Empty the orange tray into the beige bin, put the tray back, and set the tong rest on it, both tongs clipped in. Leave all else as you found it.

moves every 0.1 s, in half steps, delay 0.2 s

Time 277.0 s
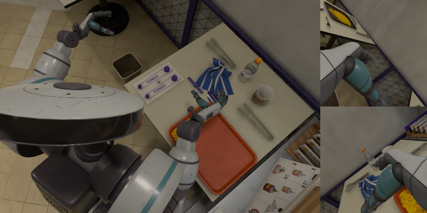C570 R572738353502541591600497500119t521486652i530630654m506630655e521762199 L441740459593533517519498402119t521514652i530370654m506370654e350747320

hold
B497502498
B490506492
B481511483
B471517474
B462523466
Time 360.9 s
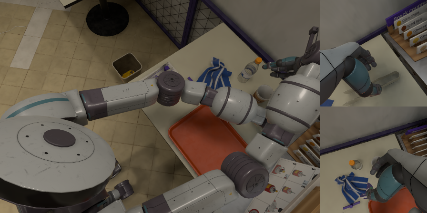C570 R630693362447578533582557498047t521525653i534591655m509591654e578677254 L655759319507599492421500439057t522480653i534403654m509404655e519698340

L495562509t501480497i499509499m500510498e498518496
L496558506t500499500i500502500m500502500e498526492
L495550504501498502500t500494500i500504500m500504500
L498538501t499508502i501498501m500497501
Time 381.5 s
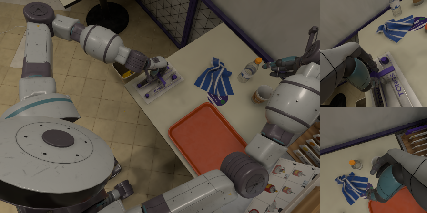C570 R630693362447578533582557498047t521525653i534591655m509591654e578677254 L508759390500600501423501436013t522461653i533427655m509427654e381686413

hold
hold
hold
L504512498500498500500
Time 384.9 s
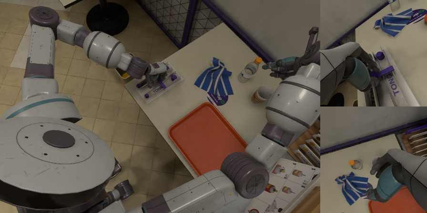C570 R630693362447578533582557498047t521525653i534591655m509591654e578677254 L509769389500600501423501436011t520459652i535428655m508427655e383691412

L499466498t504470489i496516494m500516492
L499468498t504471489
L501472502
L503478501
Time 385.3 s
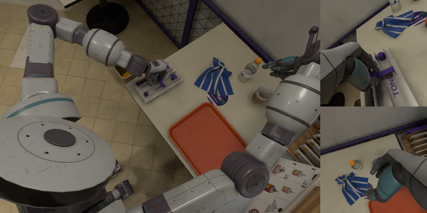C570 R630693362447578533582557498047t521525653i534591655m509591654e578677254 L509765389500600501424501435012t520459652i535427655m508427655e382688413

hold
hold
hold
L510468484
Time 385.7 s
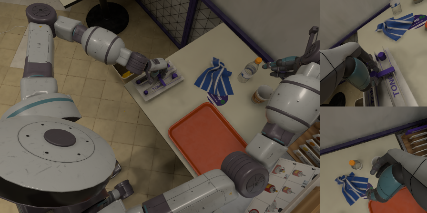C570 R630693362447578533582557498047t521525653i534591655m509591654e578677254 L509761389500600501424500435012t520459652i535427655m508426655e382687413

L524442466500504500500
L545442441500516500500t505472489
L558464426500528500500e571506510
L564484416500536500500
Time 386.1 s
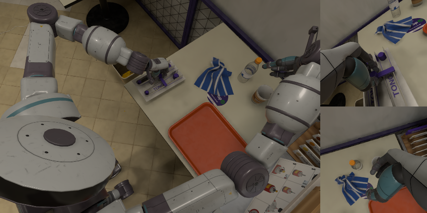C570 R630693363447578533582557498047t521525653i534591655m509591654e578677254 L511755386500600500423500436012t520459652i535427655m508426655e385687413

L565492418500538500500
L564498416500540500500
L564496416500540500500e582516501
L563496414499540498500e583510498
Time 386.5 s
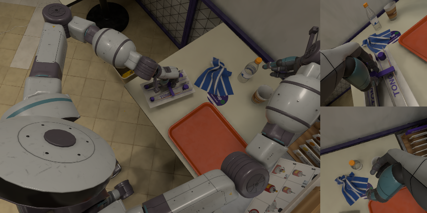C570 R630693362447578533582557498047t521525653i534591655m509591654e578677254 L524751370500600501410500456012t521459652i535427655m508427655e400690415

L566496415499540498500e584510495
L564498416499540498500e585512493
L565496418499540498500e587512487
L562496417499540498500e588508485
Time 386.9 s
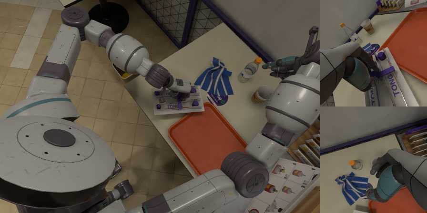C570 R630693362447578533582557498047t521525653i534591655m509591654e578677254 L538751352499600501401500483012t521459652i535427655m508427655e418693415

L564496416499540498500e591504481
L563496414499540498500e590500479
L564496416499540498500e590498475
L564496416499538498500
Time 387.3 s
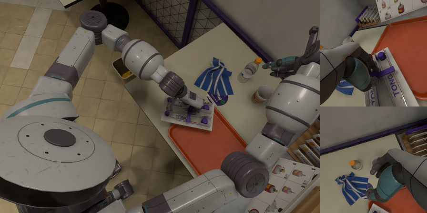C570 R630693362447578533582557498047t521525653i534591655m509591654e578677254 L551751335500600501401500513012t521459652i535427655m508427655e437695412

L564496416500538500500
L564496416498540501500
L564496416497540499500e591496454
L562496417499540498500e589496451
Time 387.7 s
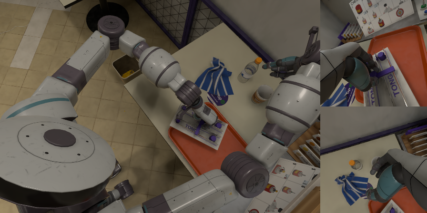C570 R630693362447578533582557498047t521525653i534591655m509591654e578677254 L565751317500600501408499540012t521459653i535427655m508427655e458695405

L560498421499538498500e585500446
L543516442499528498500e561514455
L526530466499516498500e533518471
L509526487e512516488
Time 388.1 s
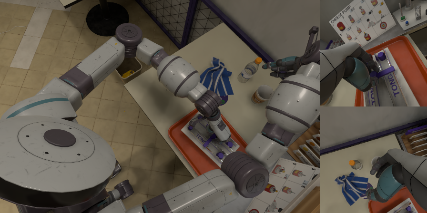C570 R630693362447578533582557498047t521525653i534591655m509591654e578677254 L578752300500600501424499565012t521459652i535427655m508427655e477695394

Le501504497
hold
hold
hold
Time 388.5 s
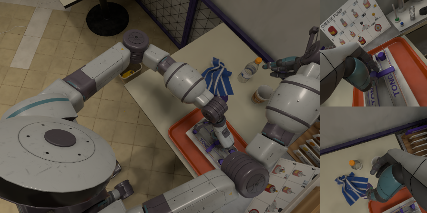C570 R630693362447578533582557498047t521525653i534591655m509591654e578677254 L582757296500600501429500570012t521459652i535427655m508427655e482698390

L500498500
hold
hold
L498500501
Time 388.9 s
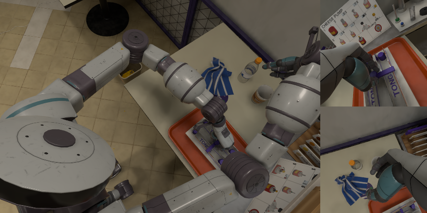C570 R630693362447578533582557498047t521525653i534591655m509591654e578677254 L582756296500600501429500570012t521459653i535427655m508427655e481698390

L496516502
L497536504497500499500
L495544504
L498540505
L499530503e499510498
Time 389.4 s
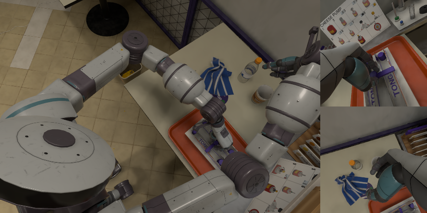C570 R630693362447578533582557498047t521525653i534591655m509591654e578677254 L582760296501600500429500570012t521459652i535427655m508427655e480700390

L497522499
L497508499
hold
hold
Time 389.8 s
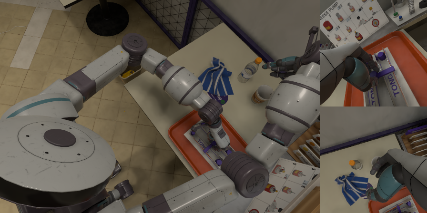C570 R630693362447578533582557498047t521525653i534591655m509591654e578677254 L581768296501600500429501570012t521459653i535427655m508427655e479704390

L500498500
L500500500501500502500
L500504500
L500508500
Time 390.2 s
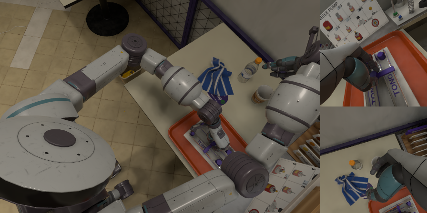C570 R630693362447578533582557498047t521525653i534591655m509591654e578677254 L581768296501600499429501570012t521459653i535427655m508427655e479704390

L500508500
hold
hold
Lt503478493i497512496m500512495
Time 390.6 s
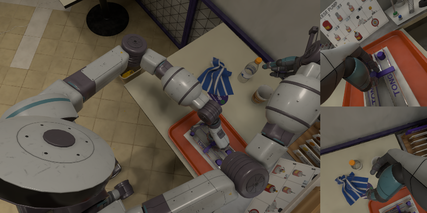C570 R630693362447578533582557498047t521525653i534591655m509591654e578677254 L581769296501600499429501570012t521459653i535427655m508427654e479705390

L500504500t501492498i499504499m500504499
L500502500t500501500i500499500m500499500
hold
Li500499500m500499500
Lt500500499i500499500m500499500
Lt500502500i500497500m500496500
Lt500506500i499492499m500492500
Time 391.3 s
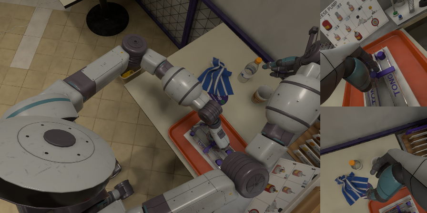C570 R630693362447578533582557498047t521525653i534591655m509591654e578677254 L581769296501600500429501570016t521462653i535425655m508426654e479704390

Lt500510501i499488499m500487500
L500496500t500511500i499488499m501488500
L500474500t500511500i499489500m501489500
L498448501t500510500i499491500m500491500
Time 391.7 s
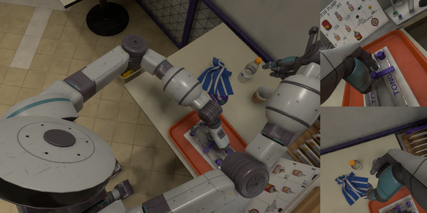C570 R630693362447578533582557498047t521525653i534591655m509591654e578677254 L581769296500600500429500570033t521469653i535416654m508416654e479705389

L496430500t500511500i500490500m500490500e502460513
L488424497t500511500i500489500m500490500
L469424491m500492500
L448432483t500504500
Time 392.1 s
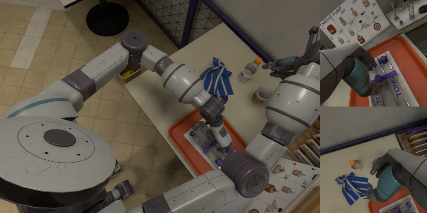C570 R630693362447578533582557498047t521525653i534591655m509591654e578677254 L581758296501600500429501570058t521482653i534403654m509403654e480700391

L432442477
L424448475e475470523
L421450474e475468523
L424452476
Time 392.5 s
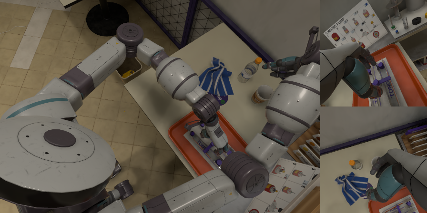C570 R630693362447578533582557498047t521525653i534591655m509591654e578677254 L569744292501600500429501570070t521487653i534397654m509397654e476693395

L437464479
L456472486
L476486492
hold
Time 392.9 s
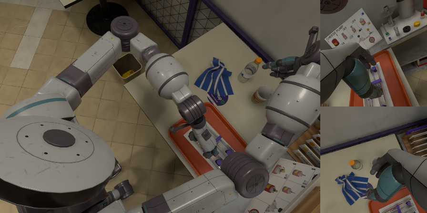C570 R630693362447578533582557498047t521525653i534591655m509591654e578677254 L555735288501600500429501570070t521488653i534397654m509397654e472688399

hold
hold
hold
hold
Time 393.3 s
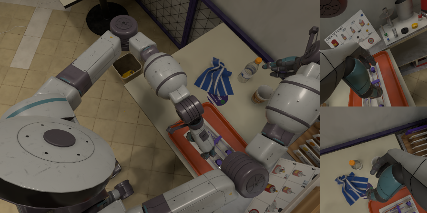C570 R630693362447578533582557498047t521525653i534591655m509591654e578677254 L553734287501600500429501570070t521488653i534397654m509397654e471687400

hold
hold
hold
hold
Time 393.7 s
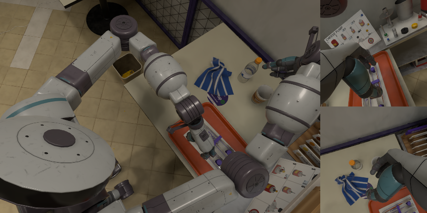C570 R630693362447578533582557498047t521525653i534591655m509591654e578677254 L553734287500600500429501570070t521488653i534397654m509397654e471687400

hold
hold
hold
hold
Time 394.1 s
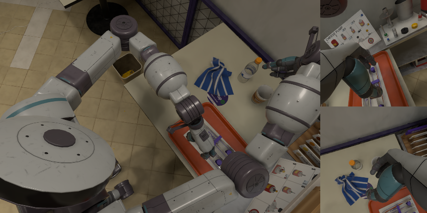C570 R630693362447578533582557498047t521525653i534591655m509591654e578677254 L553734287500600500429501570070t521488653i534397654m509397654e471687400

done
